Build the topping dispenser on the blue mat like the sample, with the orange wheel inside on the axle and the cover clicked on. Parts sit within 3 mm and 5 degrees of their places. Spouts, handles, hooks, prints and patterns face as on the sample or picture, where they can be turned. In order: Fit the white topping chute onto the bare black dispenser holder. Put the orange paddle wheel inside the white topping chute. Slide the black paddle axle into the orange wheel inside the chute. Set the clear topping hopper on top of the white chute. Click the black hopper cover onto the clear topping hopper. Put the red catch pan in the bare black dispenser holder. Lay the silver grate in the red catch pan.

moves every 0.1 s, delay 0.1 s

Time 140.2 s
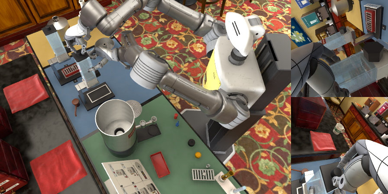C558 R425670416500600500402500518007t516535633i517568635m507548567r489547560e507642479 L428696418420525445556500417055t513485634i525414635m507414635r489453560e505632358

R501491500t498511497 L499502497t502476496
R501490499t498511497 L500499498t502476496
R500490499t498511497 L501497499t502476496
R501491499t498511497 L501494499t502476496
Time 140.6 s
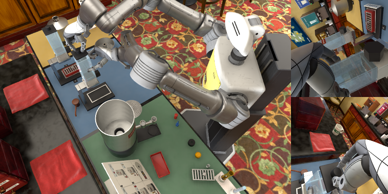C558 R425666417500600500402500518007t516535633i517568635m507548567r489547560e508640478 L427696418420525445556500417055t513485634i526414635m507414635r489453560e505631358

R502493499t498511497 L501493499t502477496
Rt498512497 Lt502477496
Rt498512497 Lt502477496
Rt498512496 Lt502477496
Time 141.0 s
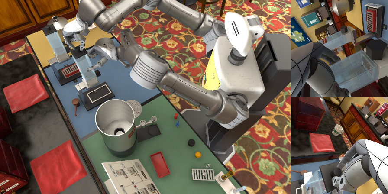C558 R425664416500600500402500518007t516535634i517568635m507548567r489547560e508639477 L427695418420526446556500417055t513485634i526414635m507414635r489453560e506630357

Rt498512496 Lt502477496
Rt498512496 L502498499499501501500t502477496
Rt498511497 L502498500498501503500t502477496
Rt498511497 L502497500498501504500t503477497
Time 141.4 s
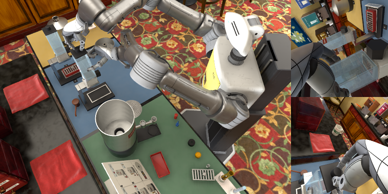C558 R425664417500600500402500518007t516535633i517568635m507548567r489547560e508639477 L427694418419524446556500417055t513485634i526414635m507414635r489453560e506630357

Rt498511497 L502496500498501502500t503477497
Rt498512496 L502494499t503477497
Rt498512496 L501494499t503477496
Rt498512496 L501495499
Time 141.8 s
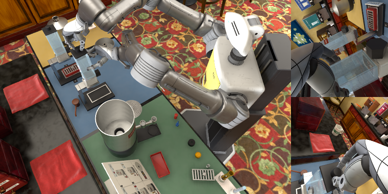C558 R425664417500600500402500518007t516535633i517568635m507548567r489547560e508639477 L427693418418521446555499416055t513485634i526414635m507414635r489453560e506629358

Rt498511497
Rt498511497
Rt498511497
Rt498512496
